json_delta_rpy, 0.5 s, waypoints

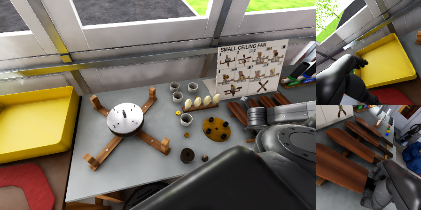R 128 -606 16, 9 -3 -100, -28 -96 0, 13, tips 17 26 106, 18 65 107, 6 43 71, -10 40 62, -21 40 56. L 445 350 326, 0 0 -100, -100 0 0, 96, tips 15 12 123, 21 -106 124, 4 -106 125, -13 -107 122, -28 -104 102. Base. Head -28 52. Camera 58 -36 648, 54 -29 -79, -47 -88 0

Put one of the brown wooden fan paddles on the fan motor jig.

{"right": {"position": {"x": 17.3, "y": 21.8, "z": 115.5}, "rotation": {"roll": -0.2, "pitch": -1.5, "yaw": -5.3}, "grip": 0.00, "thumb": {"thumb_x": 1.1, "thumb_y": 10.4, "thumb_z": -3.8}, "index": {"index_x": 2.0, "index_y": -12.0, "index_z": -4.8}, "middle": {"middle_x": 0.0, "middle_y": 0.1, "middle_z": -5.9}, "ring": {"ring_x": 0.1, "ring_y": 0.9, "ring_z": -5.2}, "little": {"little_x": -0.3, "little_y": 1.2, "little_z": -3.9}}, "left": {"position": {"x": -1.3, "y": 0.5, "z": 0.4}, "rotation": {"roll": -0.1, "pitch": 0.0, "yaw": 0.0}}, "head": {"pan": 0.1, "tilt": -0.1}}
